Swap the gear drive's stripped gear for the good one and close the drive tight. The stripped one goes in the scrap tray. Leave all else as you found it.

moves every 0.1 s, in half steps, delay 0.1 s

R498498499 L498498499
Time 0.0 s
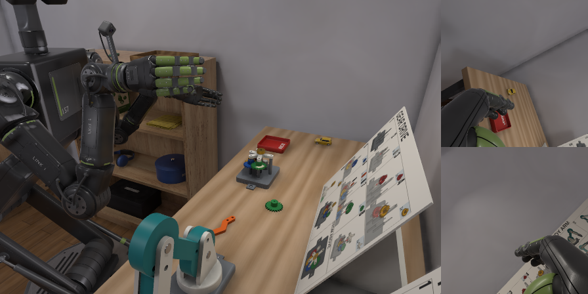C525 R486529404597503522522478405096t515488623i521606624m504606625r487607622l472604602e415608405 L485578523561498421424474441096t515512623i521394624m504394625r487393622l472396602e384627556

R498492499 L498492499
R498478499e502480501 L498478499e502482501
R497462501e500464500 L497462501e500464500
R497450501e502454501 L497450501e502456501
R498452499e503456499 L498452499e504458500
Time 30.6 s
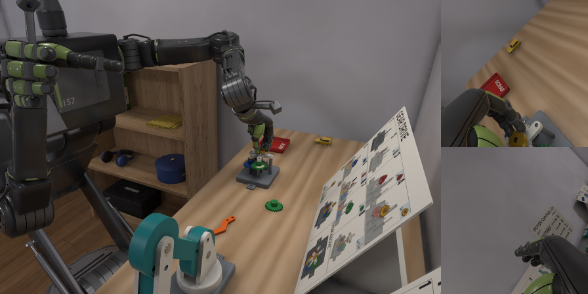C525 R460517341596503473475478406096t515488623i521606624m504606625r487607622l472604602e398595376 L527600454501600501454501411015t513468623i525439624m507436625r490457556l478458551e501530500

L500496500500432500500t507468485e493488452
L500498500500448500500e493492465
L500498500498466499500
L500496500497482501500
hold
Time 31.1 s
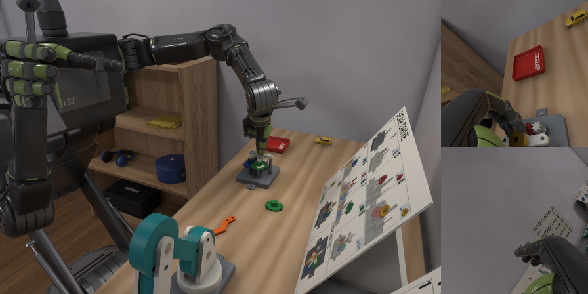C525 R460517341596503473475478406096t515488623i521606624m504606625r487607622l472604602e398595375 L528600454501600501502501400015t514467623i525439624m507436625r490457556l478458551e499528493

hold
L498496499500500500500t504478491i497511496m499512495
L498496499500502500500t501495498i499503499m500503499
L498494499500512500500t500502500i500499500m500499500
L497494501500526500500t500504500i500497500m501497500
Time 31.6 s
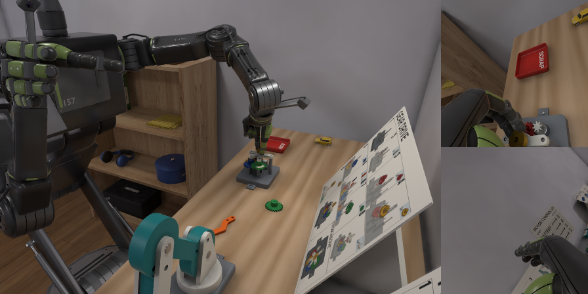C525 R460517341596503473475478406096t515488623i521606624m504606625r487607622l472604602e398595375 L528600454500600501501501400017t515468623i526438625m506435625r490457556l478458551e499528493

R497498501 L497494501500546500500t500508500i500494500m501494500r500500501l500500501e499480515
L497496501500564500500t500509501i500491500m500492500r500500503
L497496501500582500500t500506501i499494500r500501504l501502505
L496496503499596502500m499499501r500502507l500501503e499474555
L496496504501600503500m500502500r500501504l501503504
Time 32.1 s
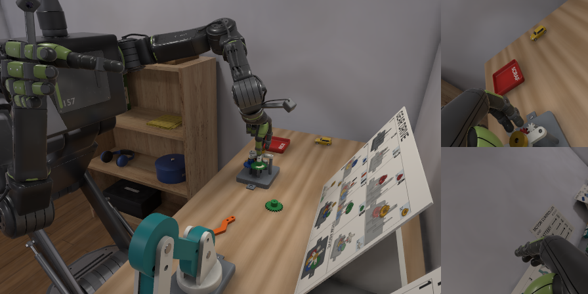C525 R460517341596503474475478406096t515488623i521606624m504606625r487607622l472604602e398595375 L528599454501600501447501415036t514478624i525429625m506426625r490458559l479460554e499521503

L496498504502602501500i499500501r499499503l501502503
L496500503500600500500r500500502l501501503e496512589
L497498501500600500500r500501503
L497498501500602500500e484528604
L498498504500602500500l500500501
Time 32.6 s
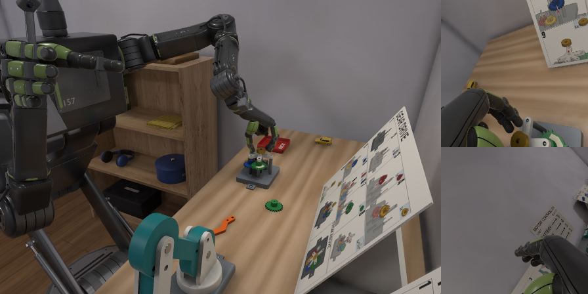C525 R460517341596503474475478406096t515488623i521606624m504606625r487607622l472604602e398595375 L527599454500600501400500494035t514478624i524428626m507428625r490459565l479461558e497523527

L498500504499598502500
L499498502499594502500
L499498502499582502500
L501498503499570502500e486500529
L499498502499562502500
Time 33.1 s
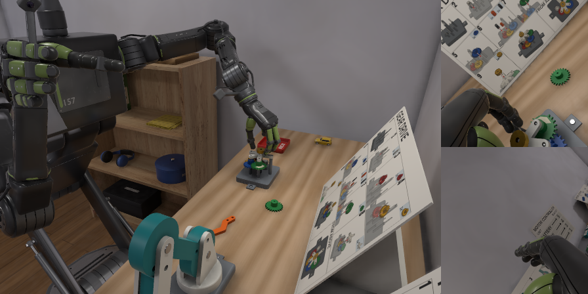C525 R460517341596503474475478406096t515488623i521606624m504606625r487607622l472604602e398595376 L527599455500600501430499571035t514478624i524429626m507428625r490460566l479462559e492527543

L500496500500560500500
L500498500500560500500e501528507
L500498500500560500500e505546503
L499498502500564500500
L500496500500574500500e512540479
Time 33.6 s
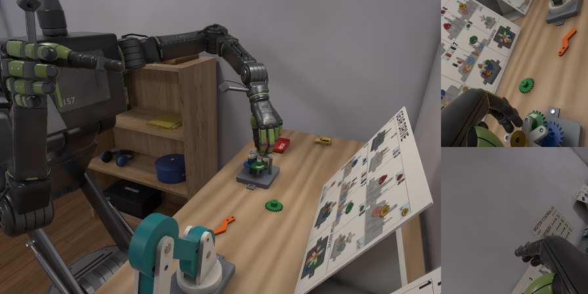C525 R460517341596503474475478406096t515488623i521606624m504606625r487607622l472604602e397595376 L528599455500600501479499598035t514478624i524429626m507428625r490460566l479462559e493533544

L498496499500582500500
L496498500500592500500
L499494497500598500500
L499500497500602500500
L498500499500602500500
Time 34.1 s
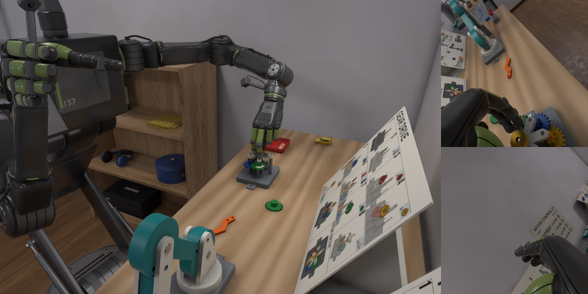C525 R460517341596503473475478406096t515488623i521606624m504606625r487607622l472604602e398595375 L528599455500600501557499582035t514478624i524429626m507428625r490460566l479462559e499541527

L498500499502592501500e516500401
L498498499503578499500
L497498501503560499500e505488431
L497502501503542499500
L500498500503524499500
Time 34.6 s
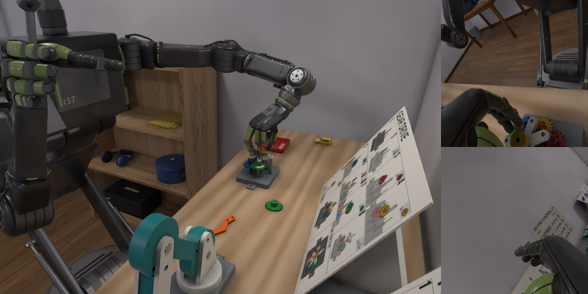C525 R460517341596503473475478406096t515488623i521606624m504606625r487607622l472604602e398595376 L528600455500600500597500524035t514478624i524429626m507428625r490460566l479462559e501540508

hold
hold
L497498501
Lt501498500i500504500m500502500
Lt501488500i500506500m500512500
Li500506499
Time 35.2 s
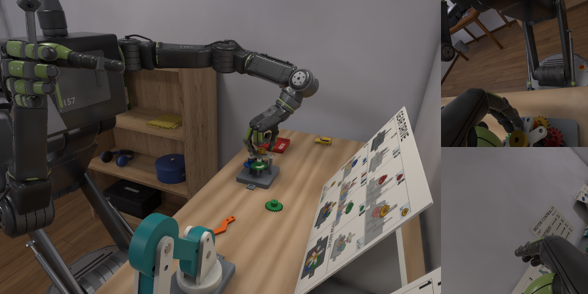C525 R460517341596503473475478406096t515488623i521606624m504606625r487607622l472604602e398595376 L528600455500600501599500517032t515477624i524431626m507430625r490460566l479462559e501540506

Lt500496500i500506500m500505500
Lt500502500i500505500m500500499
L497498501499492497500t500497499i500501500m499503499
L499498502499482497500t502479493i498508497m499512495r500500498l500499499
L499496502498468499500t503466486i497515494m499518492r500500497l501500498
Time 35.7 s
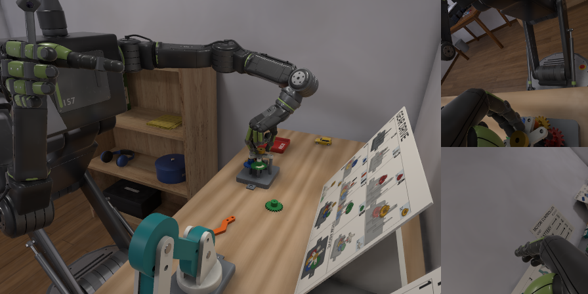C525 R460517341596503473475478406096t515488623i521606624m504606625r487607622l472604602e398595376 L528600455501600501598499521020t515471624i524436626m506436626r490460566l479462559e501540508

L497496501498454499500i498516494m499518492r500500497l501500497
L497496501498436499500i498515494m499518492r500500497l501499497
L497496501498420499500t504466484i497517493m499521490r500500497l501500497e489496581
L497496501498410499500t505463481i497518492m499522489r500500497l500500498
L497496501498404499500t505462481r500500497l500500498
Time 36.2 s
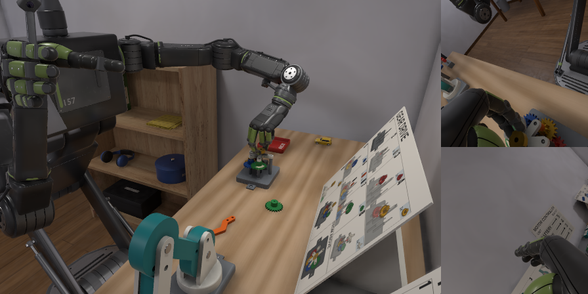C525 R460517341596503474475478406096t515488623i521606624m504606625r487607622l472604602e398595375 L528600455501600501571499570016t515468624i524438625m507436625r490460561l479461555e499540527

L498496499498404499500t504464482i497517493l500499498e473486582
L498496499498404499500t503466484i496516494m501520490r500499497l500499498
L498496499496414498500t503468485i497515494m502519491e475474550
L500496500496426498500t502469486i498515495m502518492l500499499
L500496500498432499500t502470487i498514495r499499499
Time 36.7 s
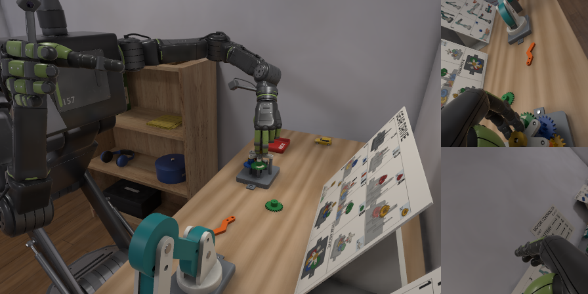C525 R460517341596503473475478406096t515488623i521606624m504606625r487607622l472604602e398595375 L527600455501600500495500600015t516468624i524438625m505437625r490459557l479460552e492535544

L498498499500436500500t501474490i497512496m500516493l500499499
L498498499500436500500t500478491i497510496m500515493r500499499l500499499
L498498499500436500500r500499499
L497498501500430500500t499484495i499507498m499511495
L499498502498424499500t501478492i499509497m499514494r500499500
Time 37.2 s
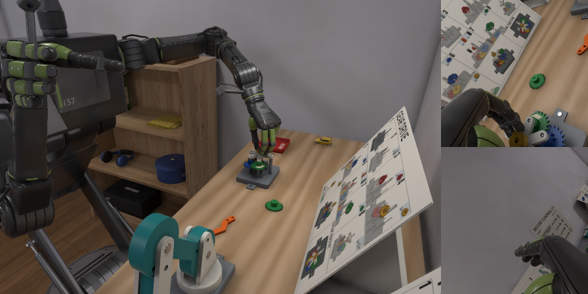C525 R460517341596503473475478406096t515488623i521606624m504606625r487607622l472604602e398595375 L527600455500600500439500579016t515468624i523438625m506436626r490458556l478458551e492533545

L500498500498418499500t502470487i498513495m499518491
L500498500500410500500t503466484i497516494m499520490
L500498500500404500500t503465483i497516494m499521489
L500496500498402499500t504463482i497517494m499522489
L502496501498402499500t504463481i497517493e525496412
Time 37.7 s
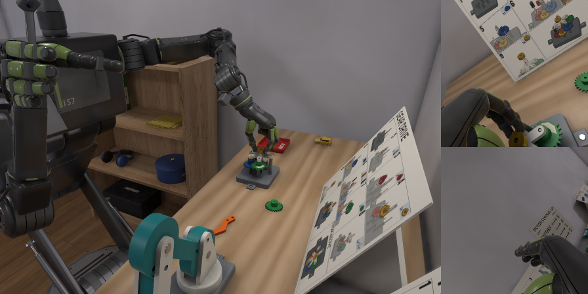C525 R460517341596503473475478406096t515488623i521606624m504606625r487607622l472604602e398595375 L527600454500600500401500511015t515468624i524438624m504437625r490457556l478458551e498534530

L501496503500400500500t503463482
L502496501501402498500t503465483m505515492
L502496501500402500500t502467485i498516494e510510411
L500498500499402502500t502469486i498515494m505514493e504490415
L500498500500406500500t502471488i497513495m504514493e498470419
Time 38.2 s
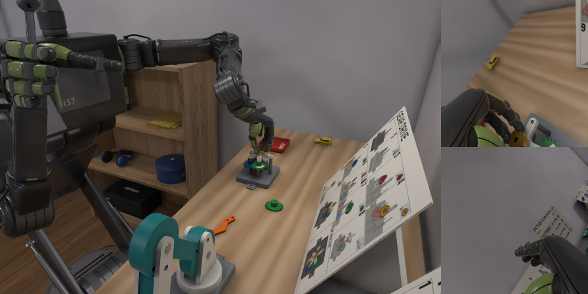C525 R460517341596503473475478406096t515488623i521606624m504606625r487607622l472604602e398595376 L527600454501600500431500428013t514467624i524438625m502440624r490457556l478458551e501534508

L502496501500412500500t503474490i497512496m503514494e493464428
L500496500500424500500t503476491i497511496m502513494e492472440
L500496500497440501500t504477491i497510496m501513494e494484459
L500496500497456501500t504479493i497509497m501512495
L500496500498472499500t505480493
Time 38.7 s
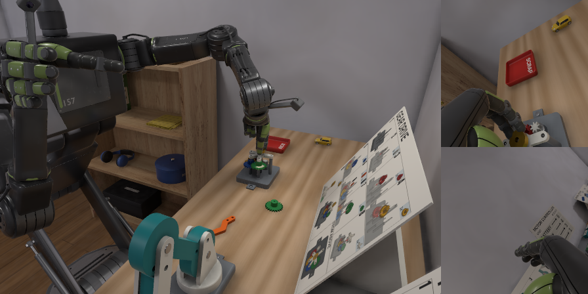C525 R460517341596503473475478406096t515488623i521606624m504606625r487607622l472604602e398595376 L528600454501600500494501400015t511467623i524438625m505437625r490457556l478458551e500528494

L500498500498486499500t506476491i497511496m500514493e498498490
Li497512496
Lt506474489i497513495m500515493
Lt506471488i497515495m500516493
Lt504478492i498511496m500512495
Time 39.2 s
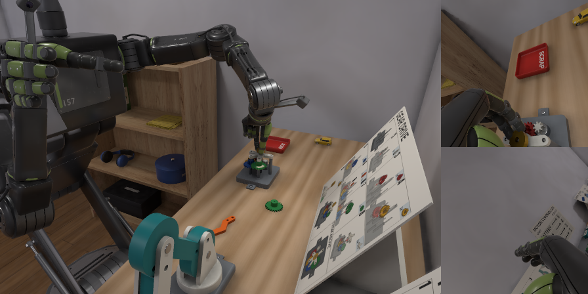C525 R460517341596503473475478406096t515488623i521606624m504606625r487607622l472604602e398595375 L528600454501600500503500400015t512467624i524438625m504438625r490457556l478458551e499528493

L500496500t501494498i499503499m500504499
L500494500500504500500t500502500i500499500m501499500
L500494500500514500500t500504500i500496500m501497500
L500494500500528500500t500506500i500495500m500495500
L499496502500548500500t502509500i499491500m501492499r500502504l500501501
L497496501500566500500i499494500m501492499r500501504l501502505
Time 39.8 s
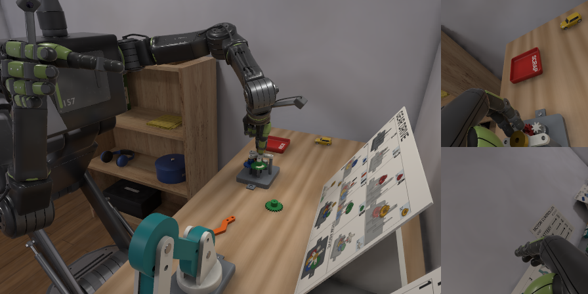C525 R460517341596503473475478406096t515488623i521606624m504606625r487607622l472604602e398595375 L528599454501600501482501402029t513475624i524431625m505431625r490458557l478459551e499526496

L496496503500582500500t502504501i499497500m501496500r500502507l500502504e499472542
L496496503500596500500t501501501m501500501l501502504
L496498503502602501500r500501505l500501505
L496498503502602501500r500500502e495486578
L496498503500600500500r500500502e493506590
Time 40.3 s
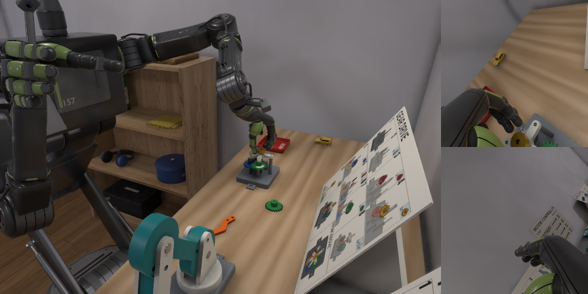C525 R460517341596503474475478406096t515488623i521606624m504606625r487607622l472604602e398595375 L528599454501600500413501451036t514479625i523428625m506428626r490460565l478461559e499520512

L496498503500602500500
L496500503500602500500e483530603
L496498503500600500500
L498500504500598500500
L499498502500594500500
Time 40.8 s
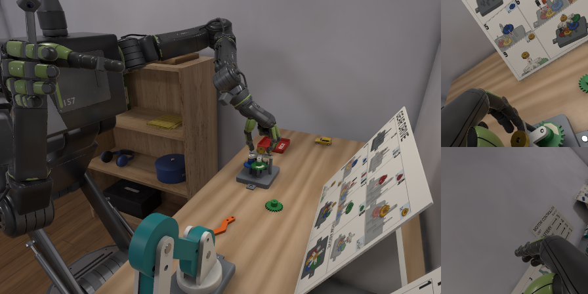C525 R460517341596503474475478406096t515488623i521606624m504606625r487607622l472604602e398595375 L527599455501600500409500542036t514478625i523428625m506428626r490460566l478461559e494526538

L499498502500580500500
L499498502500568500500
L500498500500562500500
L500496500500560500500
L502496501500560500500e501522503
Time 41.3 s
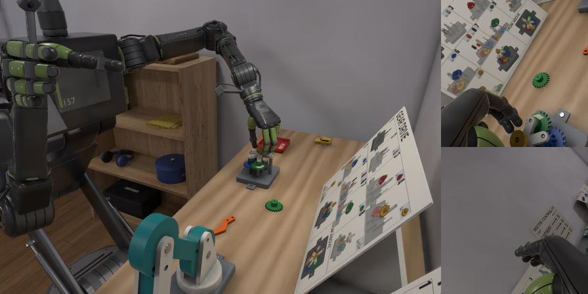C525 R460517341596503473475478406096t515488623i521606624m504606625r487607622l472604602e398595375 L527599455501600501454500589036t514478625i523428625m506428626r490460566l478461559e491528545

L500496500500560500500e504540500
L497498501502562501500e508544493
Re495498502 L497498501500570500500e515544478
L498498499500578500500
L498498499500586500500
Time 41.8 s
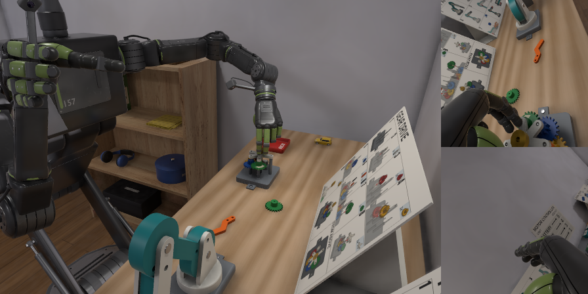C525 R460516341596503474475478406096t515488623i521606624m504606625r487607622l472604602e398595375 L528599456501600500514500599036t514478625i523428625m506428626r490460566l478461559e494538541

L498498499501596498500
L498498499501602498500
L499498497503602499500e527506395
L498498499503594499500
L498498499503582499500e511494410
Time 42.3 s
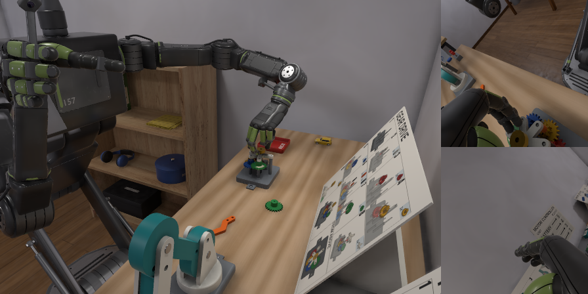C525 R460517341596503473475478406096t515488623i521606624m504606625r487607622l472604602e398595375 L528599455501600499586500550036t514478625i523428625m506428626r490460566l478461559e501541518

L497500501503562499500
L500498500503544499500
L499500502503524499500
L497498501501510498500
hold
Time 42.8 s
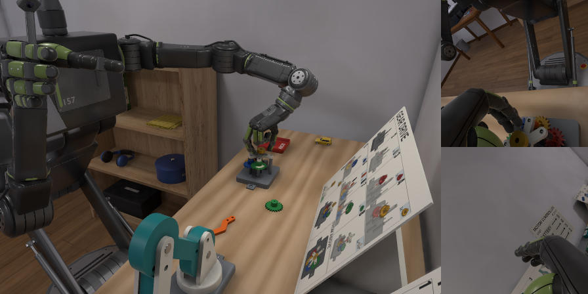C525 R460517341596503473475478406096t515488623i521606624m504606625r487607622l472604602e397595376 L528600455500600500599500517036t514478625i523428625m506428626r490460566l478461559e501541507

hold
Lt501498500m500502500
Lt501488500i500511501m500512500
hold
Lt500495500i500506500m500506500
Lt500499499i500503499m500503498
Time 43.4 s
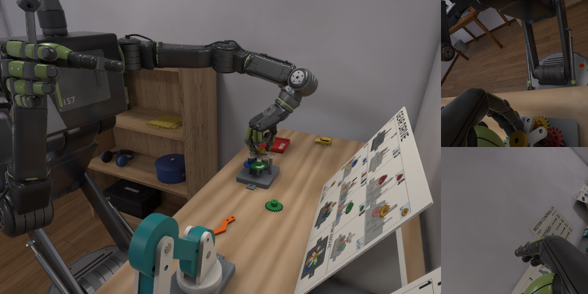C525 R460517341596503473475478406096t515488623i521606624m504606625r487607622l472604602e397595376 L528599455501600500599499517020t515471625i524436626m507436627r490460566l478461559e501541507

Lt501482494i499510497m499510495r500500498l501499499
Lt503469487i498516494m499516492r500500497l501499497
Lt504463483i497519493m499519491
Lt504468486i497516494m499518492r500500497l501500497
L497496501500494500500t503475490i497512495m499514494r500500497
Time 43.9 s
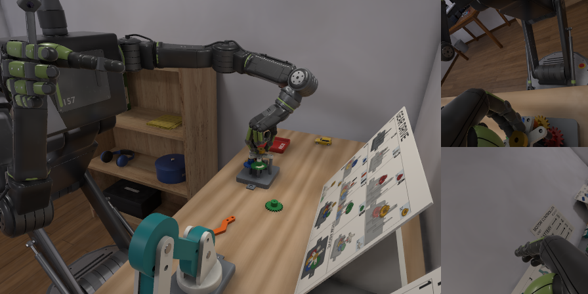C525 R460517341596503473475478406096t515488623i521606624m504606625r487607622l472604602e397595376 L528600455501600500599499517016t515468624i525438625m506437625r490460563l479460556e501541507

L497496501500484500500t503476491i497512496r500500497l500500498
L498496499500468500500t503478492i497511496m500512495r500500497l500500498
L498496499500454500500t503479492i498510496l500500498e498494541
L498496499500438500500t502480493m501511495r500499497l500499498
L498496499500422500500t501481493l500499498
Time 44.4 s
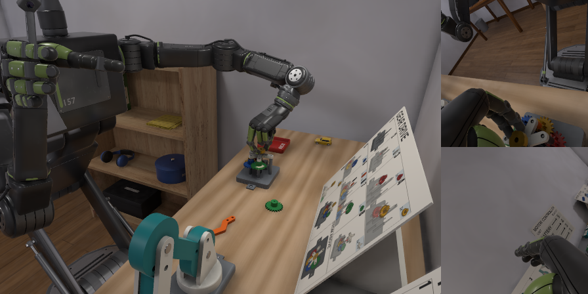C525 R460517341596503473475478406096t515488623i521606624m504606625r487607622l472604602e398595375 L528600455500600501587499549016t516468624i524437625m506437625r491460558l479460553e501540516

L497496501498410499500t501479492i498512496m500512495e483490592
L497496501499404497500t502475490i497514496m499514494r499499499l500499499
L497496501498402499500t502470487i496516494m499517492
L498496499498406499500t503466484i496519493m499519491r499499499
L498496499498414499500t503467485i497518493m500518492r500499499e477478551
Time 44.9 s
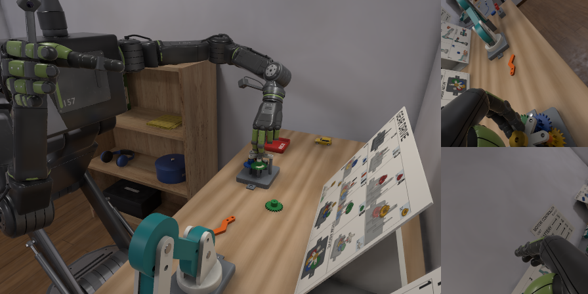C525 R460517341596503474475478406096t515488623i521606624m504606625r487607622l472604602e398595375 L528600455500600501518499598015t516468624i524437625m505438625r490458557l478459551e495538539

L498496499498424499500t502468485r500498499
L498496499498430499500t502469486m501516492
L498498499500432500500t501471488i496515495m499515493e490478515
L498498499500432500500t501474489i496514495m499513494
L498498499501434498500t501476491i497513496m499512495e500502500
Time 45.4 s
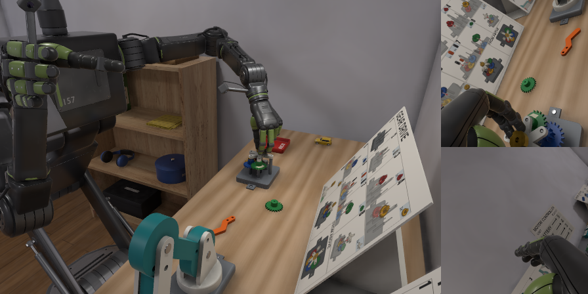C525 R460517341596503473475478406096t515488623i521606624m504606625r487607622l472604602e397595376 L527599455500600501454499589016t516468624i524438625m506437625r490457556l478458551e492532545

L498498499501430498500t500478492i498512496
L500496500500422500500t500479492m500511495
L500498500498416499500t500480493i497511496
L499498497499408497500
L499496497500404500500t500477492i497512496m500512495e530490426
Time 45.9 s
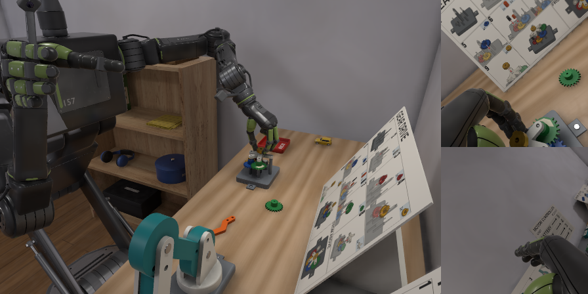C525 R460517341596503473475478406096t515488623i521606624m504606625r487607622l472604602e398595375 L527599455500600501406500535017t516469624i524438625m506438625r490457556l478458551e495534538

L500496500500402500500t501474490i498513495
L500496500501400498500m500513494
L500496500501400498500e521504408
L501496498500402500500i497512496
L501496498500402500500e509504415
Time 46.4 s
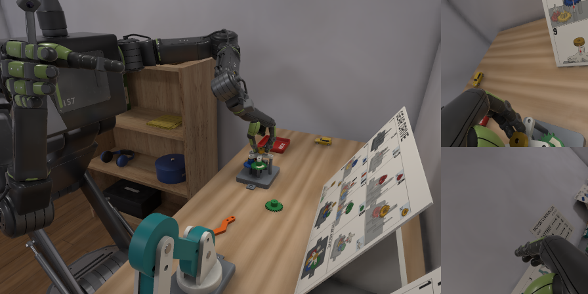C525 R460517341596503473475478406096t515488623i521606624m504606625r487607622l472604602e397595376 L528599454500600501415500447016t514469624i524439625m507437625r490457556l478458551e501534515

L499498497500404500500t504474490i497511496e501484420
L498496499500406500500e496466422
L500496500500414500500e492466429
L501496498498426499500e493478443
L499496497498442499500e494490459
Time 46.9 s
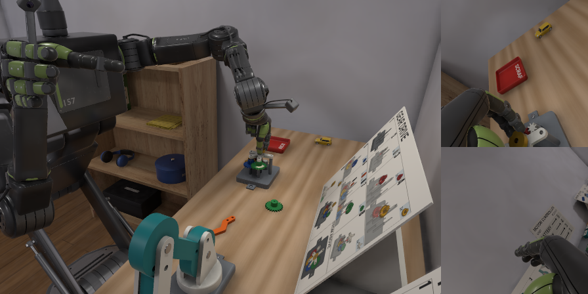C525 R460517341596503473475478406096t515488623i521606624m504606625r487607622l472604602e398595375 L528600454500600501481501402016t514469624i524438625m507436626r490457556l478458551e500528497

L499496497498458499500
L501496498498474499500t505474489i497514495m499515493
L499496497498488499500
L499496497499496502500
Lt505473489m499516493
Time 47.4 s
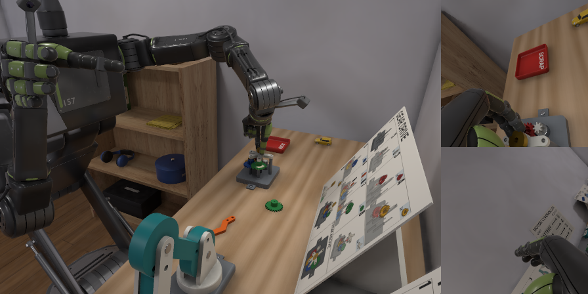C525 R460517341596503473475478406096t515488623i521606624m504606625r487607622l472604602e398595375 L528599454500600501503501400016t515468624i524438625m506436626r490457556l478458551e499529493

hold
Lt503482494i498510497m500511496
Lt500496499i500502499m500503499
L498494499498504499500t500502500i500499500m500498500
L498494499498516499500t500503500i500497500m500497500
L500494500498530499500t500507500i499494500m501494500r500501501l500500501
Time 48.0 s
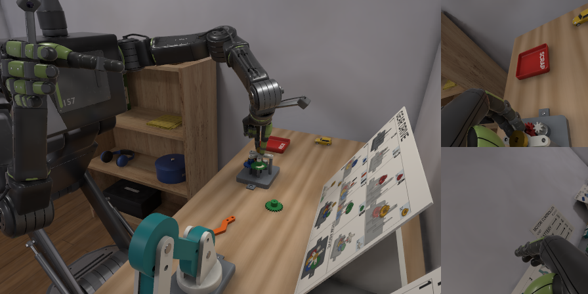C525 R460517341596503473475478406096t515488623i521606624m504606625r487607622l472604602e398595375 L528599454500600501501501400020t515470624i524435626m506434626r490457556l478458551e499528494

L498494499499548502500t500509500i499492499m501493499r500502504
L497496501499566502500t500506501i500494500m500494499r500501503l501502505
L496498503500582500500i500498500m500498499r500501506l500501503e499474542
L496496503500592500500t500501500m500501500r500501505l501503504
L496496503502600501500r500500503l501502503
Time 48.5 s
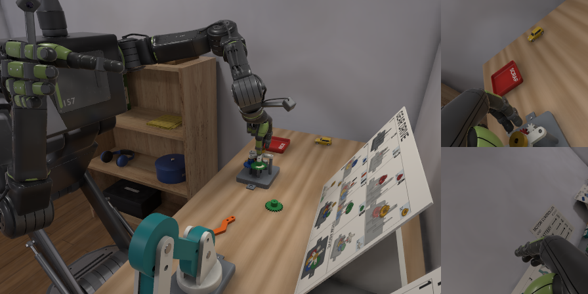C525 R460517341596503474475478406096t515488623i521606624m504606625r487607622l472604602e398595375 L528599454500600500445501416036t515478625i524428625m507426625r490459562l478460555e500523504

L496498503502598501500r500500502e495484573
L496500503500600500500r500500502
L496498503500600500500l500499501e490514598
L496498503500598500500
L498500504499598502500r500501501l500499501
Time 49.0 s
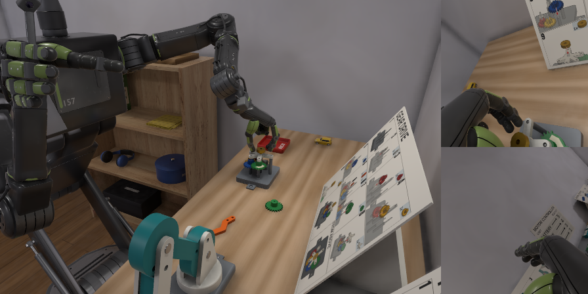C525 R460517341596503474475478406096t515488623i521606624m504606625r487607622l472604602e397595375 L527598454500600501400501494036t515478624i524428625m507428625r490459565l479461558e497523527

L498498504499600502500e473532591
L499498502500596500500l500500501
L499498502500582500500
L499498502499574502500
L499498502499568502500
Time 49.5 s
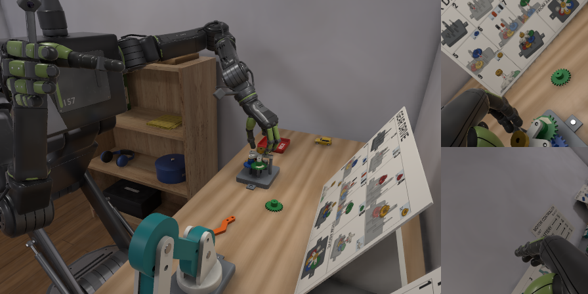C525 R460517341596503474475478406096t515488623i521606624m504606625r487607622l472604602e398595375 L527599455501600501431499572036t515478624i524428625m507428625r490460566l479461560e492528544

L502498501500564500500
L500498500500562500500e502522501
L500498500500562500500e506538496
L497500501500566500500
L498498499499564502500
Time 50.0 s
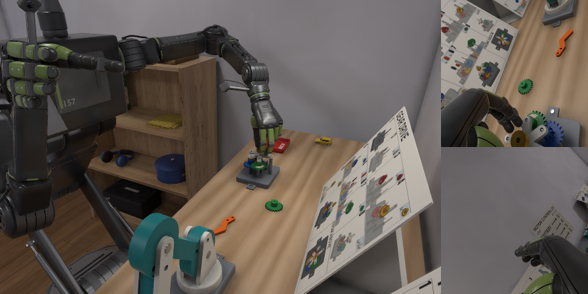C525 R460517341596503473475478406096t515488623i521606624m504606625r487607622l472604602e398595375 L528599455501600501483499599036t515478624i524428625m507428625r490460566l479461560e493534544

L496498498499552502500
L496498498498534499500
L497498501499518497500
L497498501
hold
